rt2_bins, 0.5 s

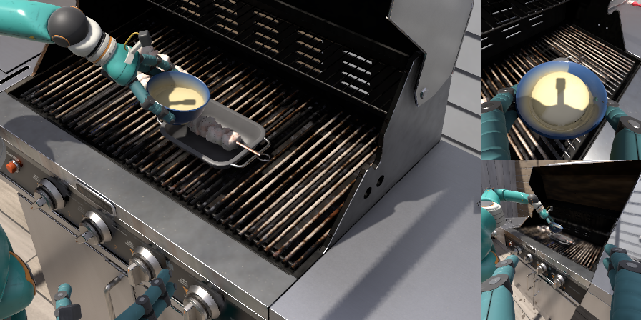R 344 -122 241, 21 97 -15, 96 -17 22, 126, tips 0 -75 146, 12 74 147, -12 74 147. L 407 425 133, 70 -3 -71, -5 -100 0, 104, tips 0 61 146, 12 -64 147, -12 -57 147. Camera 500 -792 1078, 2 73 -68, 100 -6 -4

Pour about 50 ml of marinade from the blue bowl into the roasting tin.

0 128 128 128 128 128 128 0 128 128 128 128 128 128 128 128 128 119 138 127 129 130 128 74 128 128 128 128 128 128 128 128 128
